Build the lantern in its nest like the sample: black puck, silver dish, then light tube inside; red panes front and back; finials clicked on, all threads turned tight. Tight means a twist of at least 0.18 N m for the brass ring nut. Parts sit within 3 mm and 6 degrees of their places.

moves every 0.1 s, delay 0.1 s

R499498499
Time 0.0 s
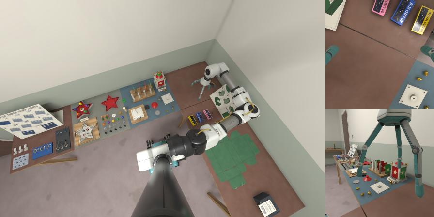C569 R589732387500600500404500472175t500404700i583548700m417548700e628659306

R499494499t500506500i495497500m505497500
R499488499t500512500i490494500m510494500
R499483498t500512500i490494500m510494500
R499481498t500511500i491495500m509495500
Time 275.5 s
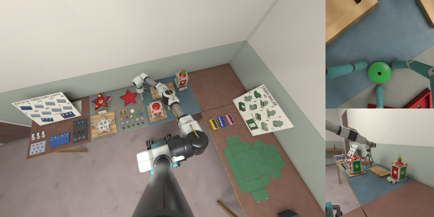C569 R443782397500600500424500435055t500466699i529517700m471517700e512685345

Rt500505500i495498500m505497500
Rt500505500i495498500m505497500
Rt500505500i496498500m505497500
Rt500502500i497498499m503498499
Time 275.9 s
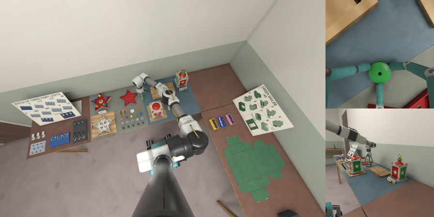C569 R443782397500600500424500435042t500473699i524514700m476514700e512685345

Rt500503499i494496498m506497498
hold
Rt500504499
Ri495497499
hold
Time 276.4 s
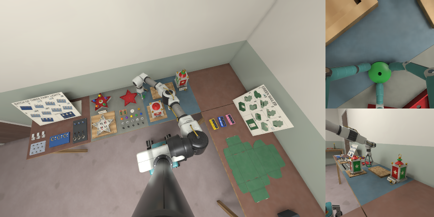C569 R443782397500600500424500435041t500473699i523514699m477513699e512685345

hold
R500487498
R500473498
R502454497501499500500
R505440493500497500500
R511432487500494500500
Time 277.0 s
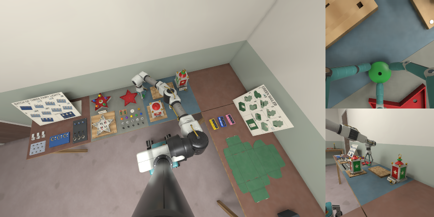C569 R443775397500600500424500435040t500473699i523514700m477513699e515682347

R517431480500491500500
R524435471500487500500
R530441463499484500500
R536449456499481499500
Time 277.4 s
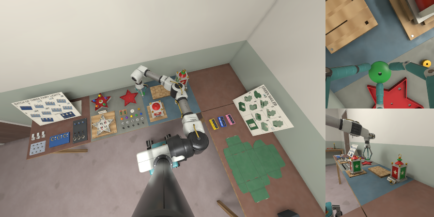C569 R448752392499600501430500428040t500473699i523514700m477513699e530672353

R540456452499478499500
R543461449499476499500
R544463448499476499500
R544464447499476499500
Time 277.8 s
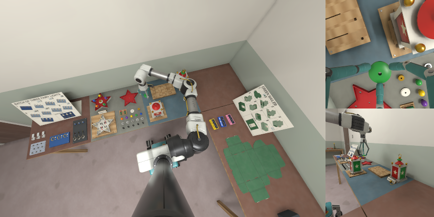C569 R461737377499600501449501414040t500473699i523514700m477513699e548666356

R544465447499476499500
R542467449499476499500
R540472452499477499500
R530489464499482499500
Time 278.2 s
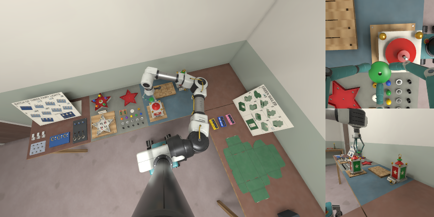C569 R476725360499600501475501403040t500473699i523514700m477513699e564662355

R518505476499489499500
R508510488
R502507495499498499500
hold
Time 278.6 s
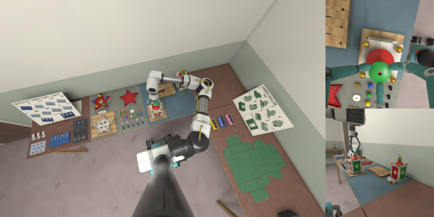C569 R484724350500600501491501400040t500473699i523514700m477513699e571662353

hold
hold
hold
R498501500
R497503500
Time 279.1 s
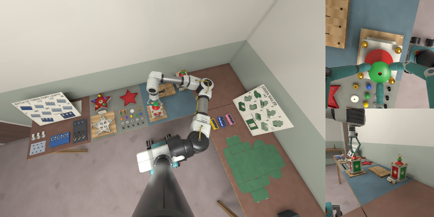C569 R484724350500600500492500400040t500473699i523514700m477513699e571662353

R497504500m504497499
R498505500
R499505499
R499506499
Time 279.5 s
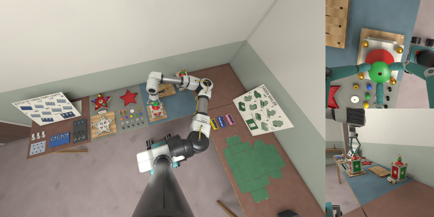C569 R484726350500600500492500400040t500473699i523514700m477513699e571663353

R499505499
R499505499
R499505499
R499506499
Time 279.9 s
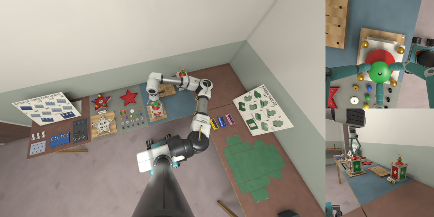C569 R483728351500600500492500400040t500473699i523514700m477513699e571664353

R499506499500500499500e503501499
R499506498e502501499
R499506498e503501499
R499506498
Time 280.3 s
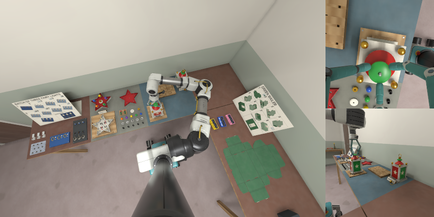C569 R483731351501600500492500400040t500473699i523514700m477513699e571665353

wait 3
Rt500502499i498498499m502499499
Rt500501500i499500500m500500501
Rt500499500i501500500m499500500
Rt500498500i501501500m499501500
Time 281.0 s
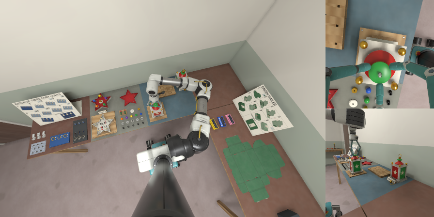C569 R483732351501600500492500400042t500473699i524514700m476514700e571665353

Rt500497500i502501500m498501499
Rt500497500i503501500m497502500
Rt500495500i504502500m495503500
hold
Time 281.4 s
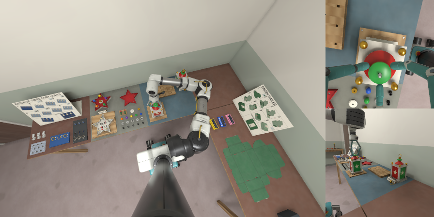C569 R483733351501600500492500400048t500469699i527515700m474515699e571665353

hold
hold
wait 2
R499488499t500505500i495497500m505497500
R501476500t500511500i490495500m509495500
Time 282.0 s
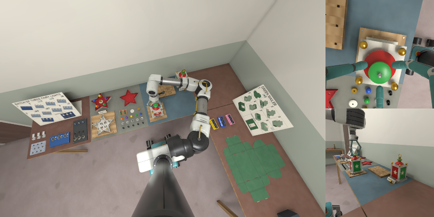C569 R483733351501600500492500400055t500466699i529517700m471517699e571665353

R512470508500502500500t500505499i493496498m507496498
R525475518500505500500t500519495i476486492m524486492
R540489529500508500500t500503500i498499500m502499500
R550504536500509500500t500510498i489493497m511494498
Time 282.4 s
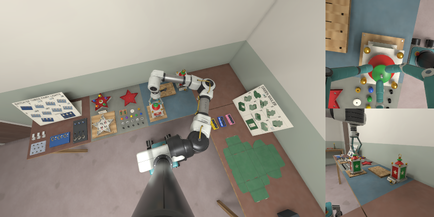C569 R489724355501600500488500401015t500483696i510506695m489506695e575662352

R555515540500510500500t500494503i510506504m491506504
R557519541500511500500
R557519541501511500500
R556519541501511500500m497501501
